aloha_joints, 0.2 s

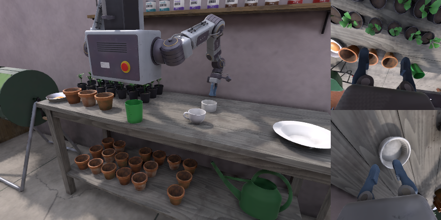R joints 121 24 13 85 37 -47 62, 394 -320 889, -26 3 -97, -96 13 26, 30. L joints 170 -18 -42 133 -30 -47 -19, 260 321 1074, 0 0 -100, 0 -100 0, 72. Torso joints 480. Base. Camera -698 -571 1223, 82 43 -38, 46 -89 0
[2.969, -0.312, -0.741, 2.327, -0.523, -0.825, -0.327, 1.00, 2.117, 0.417, 0.234, 1.481, 0.649, -0.813, 1.086, 0.42, 0.480, 0.000, 0.000, 0.000]

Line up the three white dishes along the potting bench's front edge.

[2.969, -0.312, -0.741, 2.328, -0.523, -0.825, -0.327, 1.00, 2.118, 0.425, 0.237, 1.487, 0.645, -0.800, 1.089, 0.42, 0.480, 0.000, 0.000, 0.000]
